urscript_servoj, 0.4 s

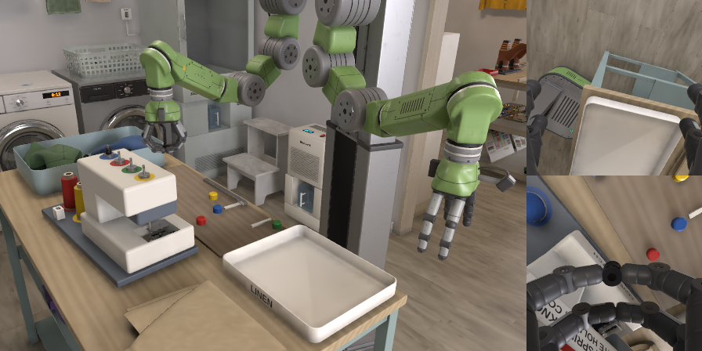R joints -23 3 41 75 104 165 -42, 483 -29 988, 0 0 -100, -98 20 0, 11, tips 18 -15 131, 18 12 131, -18 8 129, -18 -6 129. L joints 95 -21 74 61 119 150 -123, 47 587 997, 0 0 -100, 84 55 0, 126, tips 18 74 147, 18 -74 147, -18 -74 147, -18 74 147. Torso joints 805. Base. Camera 619 1169 1422, -31 -87 -39, -94 33 1
servoj([-0.3959, 0.0461, 0.7149, 1.3046, 1.8210, 2.8843, -0.7246]) # right
rq_move(233) # right
set_thumb([0.018, -0.015, 0.131]) # right
set_index([0.018, 0.012, 0.131]) # right
set_middle([-0.018, 0.008, 0.129]) # right
set_ring([-0.018, -0.006, 0.129]) # right
servoj([1.6582, -0.3652, 1.2872, 1.0565, 2.0683, 2.6111, -2.1515]) # left
rq_move(0) # left
set_thumb([0.018, 0.074, 0.147]) # left
set_index([0.018, -0.074, 0.147]) # left
set_middle([-0.018, -0.074, 0.147]) # left
set_ring([-0.018, 0.074, 0.147]) # left
set_torso([0.805])
set_base([0.000, 0.000, 0.0000])

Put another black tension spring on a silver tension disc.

servoj([-0.4625, 0.4689, 0.6340, 0.9253, 1.9568, 2.7438, -1.0185]) # right
rq_move(255) # right
set_thumb([0.018, -0.011, 0.129]) # right
set_index([0.018, 0.007, 0.128]) # right
set_middle([-0.018, 0.006, 0.128]) # right
set_ring([-0.018, -0.005, 0.128]) # right
servoj([1.6587, -0.3667, 1.2886, 1.0570, 2.0679, 2.6120, -2.1525]) # left
